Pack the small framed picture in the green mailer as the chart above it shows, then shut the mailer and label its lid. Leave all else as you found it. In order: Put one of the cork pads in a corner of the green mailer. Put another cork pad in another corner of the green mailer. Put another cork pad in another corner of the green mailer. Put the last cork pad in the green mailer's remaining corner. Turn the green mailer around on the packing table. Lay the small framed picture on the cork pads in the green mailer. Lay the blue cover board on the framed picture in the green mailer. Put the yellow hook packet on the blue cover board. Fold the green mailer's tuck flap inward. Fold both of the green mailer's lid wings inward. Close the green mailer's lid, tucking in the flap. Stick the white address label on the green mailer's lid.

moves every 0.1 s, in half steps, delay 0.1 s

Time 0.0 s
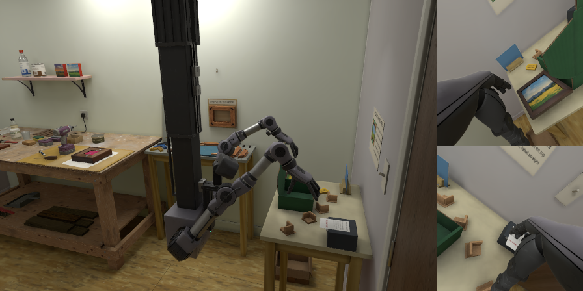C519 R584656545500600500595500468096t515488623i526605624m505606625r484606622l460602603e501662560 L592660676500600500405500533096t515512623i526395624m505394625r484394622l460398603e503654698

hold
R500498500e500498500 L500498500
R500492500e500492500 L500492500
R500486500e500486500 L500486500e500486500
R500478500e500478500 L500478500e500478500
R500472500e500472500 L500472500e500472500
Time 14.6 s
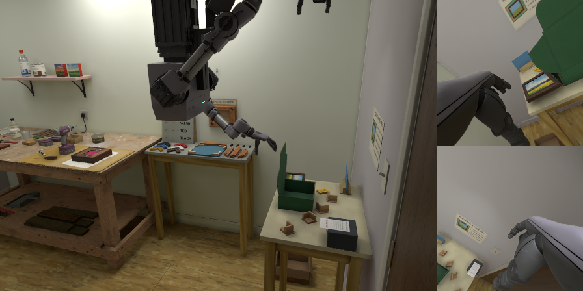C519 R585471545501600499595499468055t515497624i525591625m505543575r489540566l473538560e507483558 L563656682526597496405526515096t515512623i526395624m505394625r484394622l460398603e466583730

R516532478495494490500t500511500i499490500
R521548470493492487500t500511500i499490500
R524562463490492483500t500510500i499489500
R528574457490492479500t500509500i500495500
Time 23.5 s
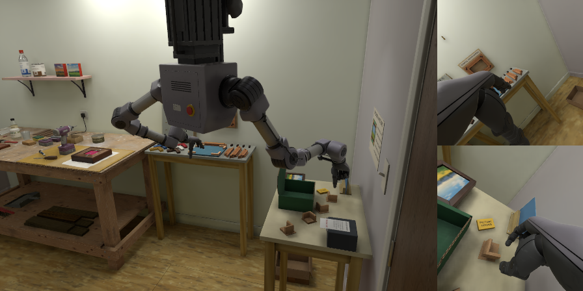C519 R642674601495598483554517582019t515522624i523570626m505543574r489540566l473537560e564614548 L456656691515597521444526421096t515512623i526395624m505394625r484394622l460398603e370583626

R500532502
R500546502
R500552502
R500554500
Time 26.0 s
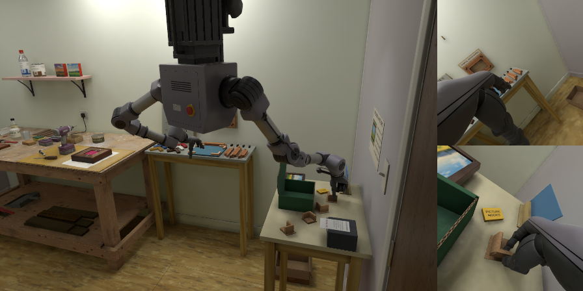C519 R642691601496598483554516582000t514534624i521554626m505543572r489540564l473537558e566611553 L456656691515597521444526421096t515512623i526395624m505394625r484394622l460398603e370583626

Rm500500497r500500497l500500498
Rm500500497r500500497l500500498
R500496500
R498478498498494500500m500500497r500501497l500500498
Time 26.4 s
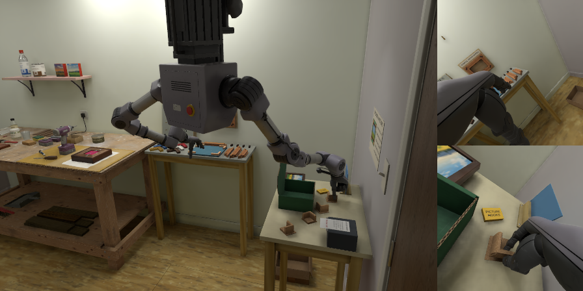C519 R642691601496598483554516582000t514534624i521554626m505543568r489540560l473537555e566611553 L456656691515597521444526421096t515512623i526395624m505394625r484394622l460398603e370583626

R493458495498484500500
R487448493496474500500t504512497m500500497r500501498l500501498
R481446490496468500500
R475450491496466500500i499487495m500501498r500501499l500501498
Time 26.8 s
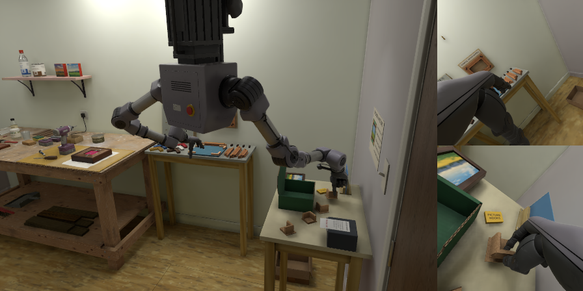C519 R641684600498598481545518587000t513535624i521554626m505544565r488541557l473538553e564613549 L456656691515597521444526421096t515512623i526395624m505394625r484394622l460398603e370583626

R471456489496464502500
R469458491496464502500
R465460492498462504500m500501499r500501499l500501499
R459464490498464504500
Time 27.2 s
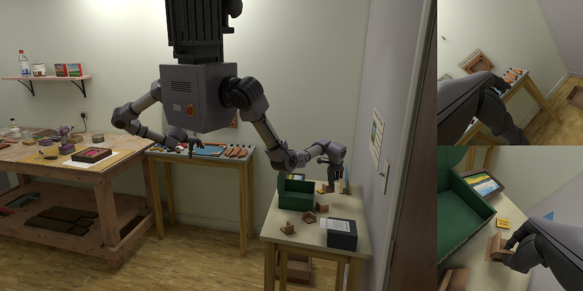C519 R635674598503598478521520596000t514535624i521555626m505544563r488542556l473539551e562616544 L456656691515597521444526421096t515512623i526395624m505394625r484394622l460398603e370583626

R455466491498464504500
R451470493501464506500
R451474493501464506500
R453480493500464502500
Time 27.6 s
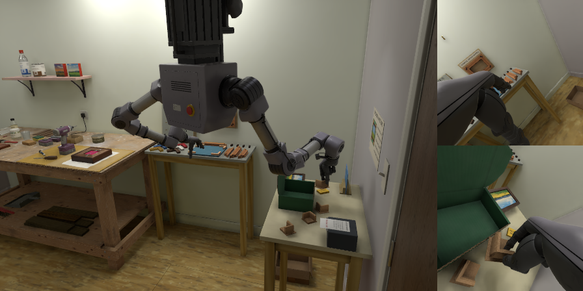C519 R625666596506598479495521598000t514535624i521555626m505545562r488543555l472540551e559618540 L456656691515597521444526421096t515512623i526395624m505394625r484394622l460398603e370583626

R455486495500464500500
R457492495500462498500
R463496494500464496500
R465500494502464496500
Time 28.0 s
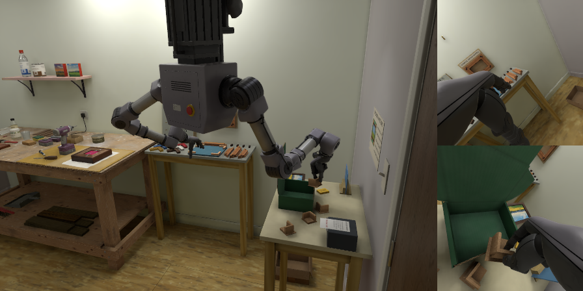C519 R616663595512598482469521593000t514535624i521555626m505545562r488543555l472540551e555620537 L456656691515597521444526421096t515512623i526395624m505394625r484394622l460398603e370583626

R467504491502464496500
R469504491502464498500
R471504493502464500500
R473502495502466502500
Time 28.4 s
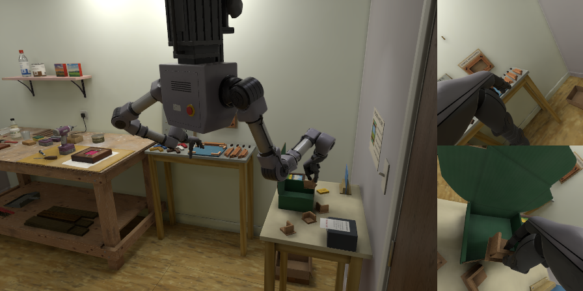C519 R609663594520597487446522581000t514535624i521555626m505545562r488543555l472540551e551622536 L456656691515597521444526421096t515512623i526395624m505394625r484394622l460398603e370583626

R473502493502464504500
R473504493501464506500
R475508493499466508500
R479518496499470508500
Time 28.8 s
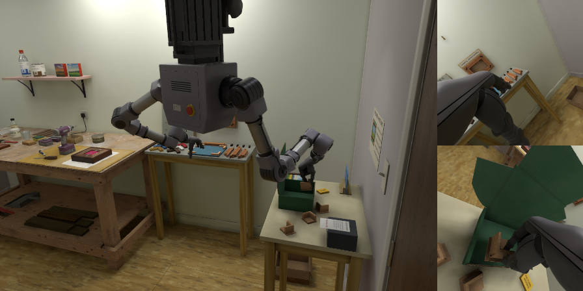C519 R603664592521598494426519565000t514535624i521555626m505545562r488543555l472540551e550623536 L456656691515597521444526421096t515512623i526395624m505394625r484394622l460398603e370583626

R483524496499476506500
R492518497498486504500
hold
Rt505511496l500501500
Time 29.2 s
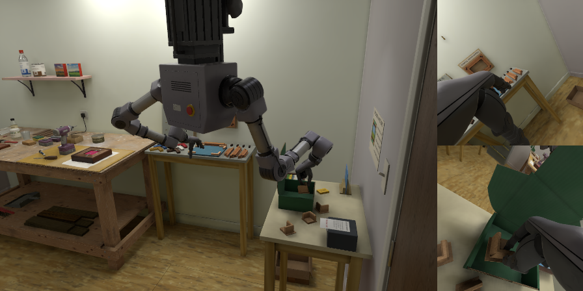C519 R600668592517599497415516550000t514535624i521555626m505545562r488543555l472540551e550622538 L456656691515597521444526421096t515512623i526395624m505394625r484394622l460398603e370583626

R500500500
R498502500
R498514500500502500500
R498530502500504500500
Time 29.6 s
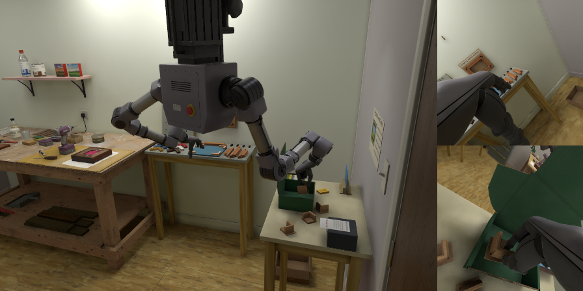C519 R600668592517599497415516550000t516535624i521555626m505545562r488543555l472540551e550622538 L456656691515597521444526421096t515512623i526395624m505394625r484394622l460398603e370583626

R498548502500506500500t502511497
R498560502500508500500
R498560500500508498500
R498552500500506498500
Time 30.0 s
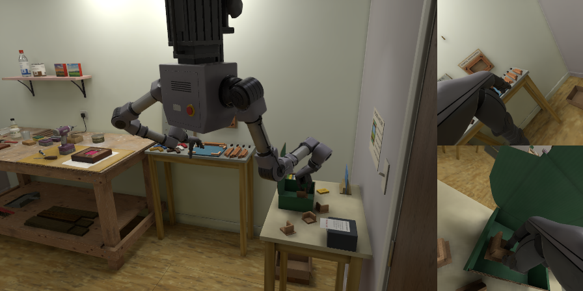C519 R599677592516599496417516554001t516535624i521555626m505545562r488543555l472540551e549623539 L456656691515597521444526421096t515512623i526395624m505394625r484394622l460398603e370583626

R498546502
R500538502
R500528500
R500520498t501509498i499490496
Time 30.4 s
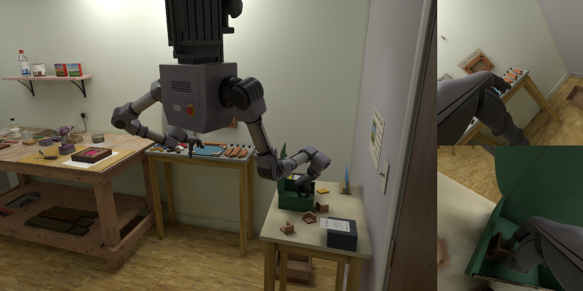C519 R599687592517598495419516556001t515535624i521555626m505545562r488543555l472540551e548623540 L456656691515597521444526421096t515512623i526395624m505394625r484394622l460398603e370583626

R500510500t501503499i500496499
Rt501500500i500501500
hold
Rt500500499i500501500
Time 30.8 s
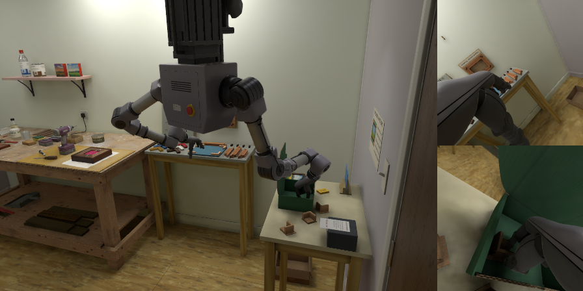C519 R599690592517598495419517556002t515533624i521556626m505545562r488543555l472540551e548623541 L456656691515597521444526421096t515512623i526395624m505394625r484394622l460398603e370583626

Rt500499500i500501500
Rt500497500i500503500
Rt500493500i501508499m500499503r500499503l500499502
Rt500494500m500498507r500499505l501498505
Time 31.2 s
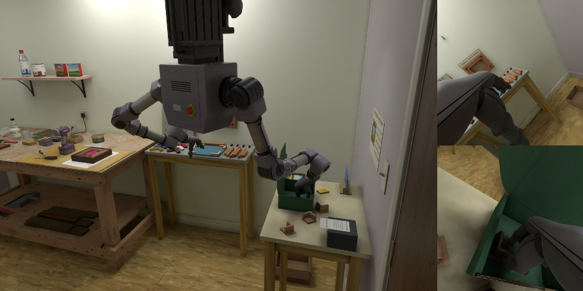C519 R599690592517598495419517556005t515532624i521558626m505545562r488543555l472540551e548623541 L456656691515597521444526421096t515512623i526395624m505394625r484394622l460398603e370583626

Rt500497500m500498507r500499506l501497506
R500498500t500501500i500501500m500499507r500499506l500498505
R496480500t500502500m500500505r500499505l500500504
R490462499502498500500t500499500i500502500r500499504
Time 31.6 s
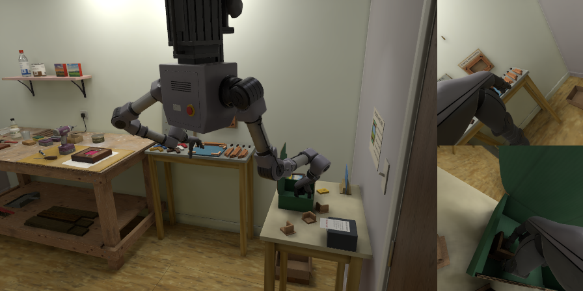C519 R599690592517598495419517556012t515527624i522565625m505543570r489541562l473537557e548623541 L456656691515597521444526421096t515512623i526395624m505394625r484394622l460398603e370583626

R476470501502494498500t500495500i501506500
R460488502502492498500l500500501
R454506503502490498500m500500501
R462514502502490498500
